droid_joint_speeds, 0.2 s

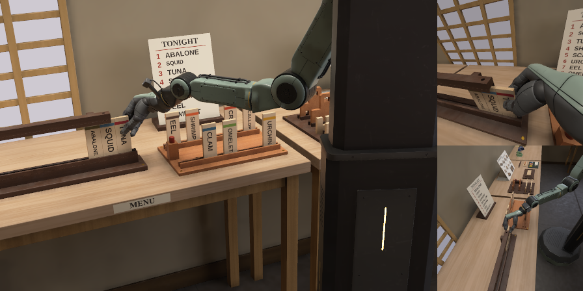R joints -62 22 70 -2 -35 56, 397 666 124, -19 64 -74, 94 35 7, 3, tips 20 44 148, 27 67 150, 5 67 150, -16 61 145. Torso joints 826. Camera -1300 333 757, 92 2 -38, 1 -100 -4

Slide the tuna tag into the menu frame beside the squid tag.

[-0.13, 0.16, -0.25, -0.19, 0.08, 0.23, 1.00, 0.000, 0.000, 0.000, 0.000, 0.000, 0.000, 0.000, 0.000, 0.000, 0.000, 0.000, 0.000, 0.000]
